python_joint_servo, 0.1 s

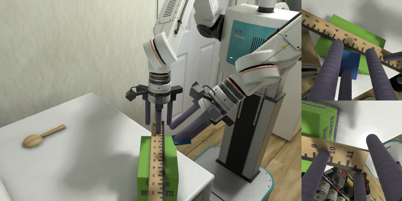R joints 138 -11 20 78 13 -63 27, 676 2 126, 6 6 -100, 25 -97 -4, 64. L joints 148 20 18 103 5 -13 -7, 732 133 201, 58 -41 -71, -21 -91 36, 41. Torso joints 757. Camera 1119 430 605, -59 -61 -53, -73 69 0
right.servo_j([2.400, -0.193, 0.341, 1.360, 0.224, -1.107, 0.466])
right.gripper.move(0.064)
left.servo_j([2.588, 0.354, 0.308, 1.806, 0.089, -0.226, -0.128])
left.gripper.move(0.041)
torso.move(0.757)

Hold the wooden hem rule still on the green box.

right.servo_j([2.456, -0.128, 0.357, 1.506, 0.176, -0.879, 0.360])
left.servo_j([2.518, 0.290, 0.342, 1.710, 0.110, -0.234, -0.102])
left.gripper.move(0.034)
